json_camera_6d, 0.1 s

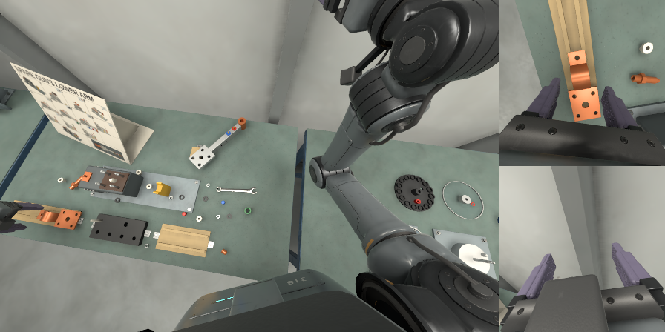R 154 -304 258, -21 -88 44, 98 -20 6, 94. L -794 182 597, -14 22 96, 48 -84 26, 67. Base. Camera 720, 0 -31 -95
{"right": {"position": [0.154, -0.304, 0.258], "rotation": [-0.031, -0.439, -0.898, 0.978, -0.201, 0.064], "gripper": 0.094}, "left": {"position": [-0.794, 0.182, 0.597], "rotation": [-0.867, -0.498, -0.010, 0.478, -0.838, 0.263], "gripper": 0.067}, "base": [0.000, 0.000, 0.000]}

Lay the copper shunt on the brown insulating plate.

{"right": {"position": [0.155, -0.304, 0.258], "rotation": [-0.031, -0.439, -0.898, 0.977, -0.202, 0.065], "gripper": 0.094}, "left": {"position": [-0.790, 0.183, 0.601], "rotation": [-0.974, -0.224, 0.038, 0.225, -0.927, 0.299], "gripper": 0.067}, "base": [0.000, 0.000, 0.000]}
